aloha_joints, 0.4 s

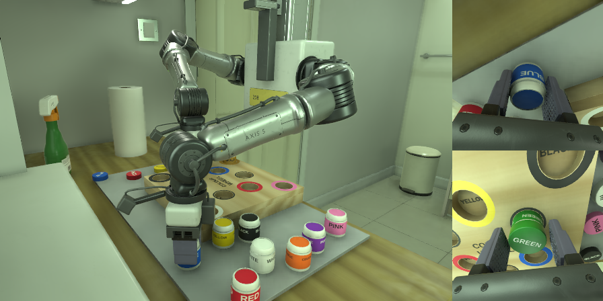R joints 106 -12 -122 73 118 -63 74, 498 149 88, 0 0 -100, 1 -100 0, 56. L joints 88 39 -107 52 100 -75 -26, 663 416 42, 0 0 -100, -61 -79 0, 43. Torso joints 326. Base. Camera 878 828 366, -56 -78 -29, -81 58 1
[1.538, 0.688, -1.870, 0.911, 1.750, -1.301, -0.456, 0.45, 1.848, -0.216, -2.129, 1.279, 2.061, -1.095, 1.286, 0.59, 0.326, 0.000, 0.000, 0.000]

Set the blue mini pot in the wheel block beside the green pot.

[1.563, 0.700, -1.868, 0.941, 1.746, -1.322, -0.438, 0.39, 1.851, -0.200, -2.089, 1.283, 2.038, -1.131, 1.295, 0.61, 0.327, 0.000, 0.000, 0.000]
